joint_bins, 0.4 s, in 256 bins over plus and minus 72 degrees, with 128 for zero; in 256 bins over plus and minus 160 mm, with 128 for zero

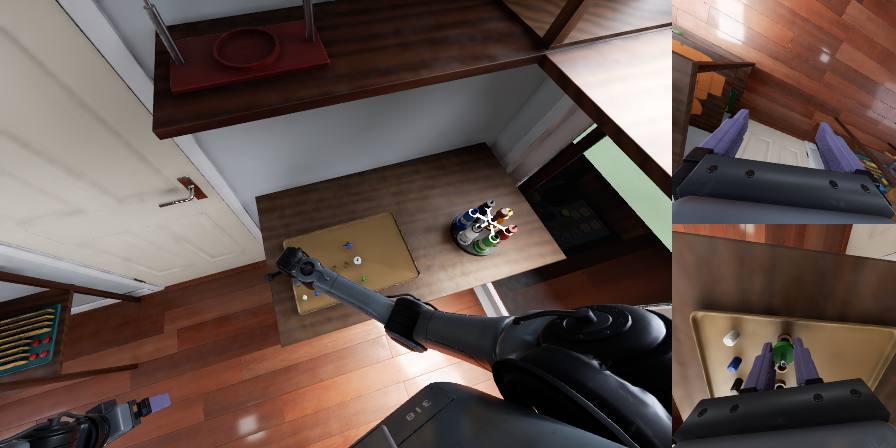R joints 13 -8 -28 62 3 -77 114, 448 -20 39, 0 0 -100, 100 3 0, 27. L joints 11 85 -35 119 -71 -16 119, 301 438 252, 0 0 -100, 0 100 0, 94. Torso joints 772. Base. Head -31 66. Camera 211 -31 942, 35 -22 -91, -52 -85 0

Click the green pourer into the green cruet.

111 138 136 162 129 114 124 1 128 128 128 128 128 128 128 255 128 128 128 128 128 128
